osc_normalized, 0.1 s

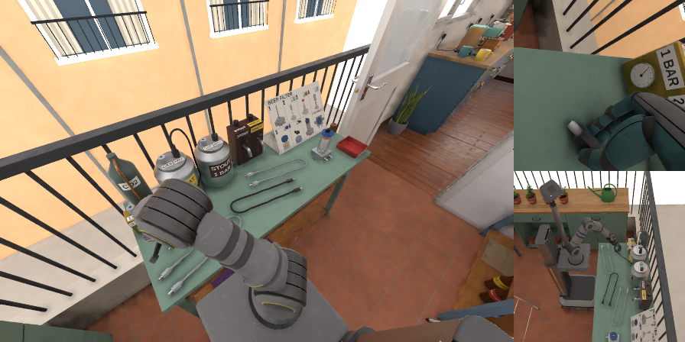R 442 179 777, -12 -32 -94, 87 43 -25, 16, tips 13 23 104, 18 51 106, 3 53 105. Base. Camera 3 111 1491, 54 -42 -73, -61 -79 0

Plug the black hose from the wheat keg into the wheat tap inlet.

[0.000, 0.000, 0.000, 0.000, 0.000, 0.000, 0.63, 0.000, -0.014, 0.000, 0.000, 0.014, 0.001, 0.000, -0.008, 0.000, 0.000, 0.000, 0.000]
